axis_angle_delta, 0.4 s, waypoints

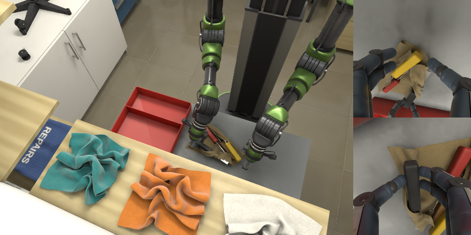R 498 -142 55, 0 0 -100, -97 25 0, 16, tips 0 -17 144, 12 16 146, -12 17 146. L 502 80 93, -14 -14 -98, 99 -2 -14, 46, tips 0 32 145, 12 -32 146, -12 -32 147. Base. Camera 951 33 1183, -42 -24 -88, -38 92 -8

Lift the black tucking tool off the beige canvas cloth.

right position: 1.0 -0.1 0.3; rotation: 0.59 -0.45 -0.67 0.2; gripper: 0.1; thumb: 0.0 2.0 -0.9; index: 0.0 -1.6 -0.6; middle: 0.0 -1.6 -0.6
left position: 2.1 0.6 -0.1; rotation: -0.22 -0.96 0.17 4.5; gripper: 4.9; thumb: 0.0 0.1 0.0; index: 0.0 -0.1 0.0; middle: 0.0 -0.1 0.0
base: 0.0 0.0 0.0
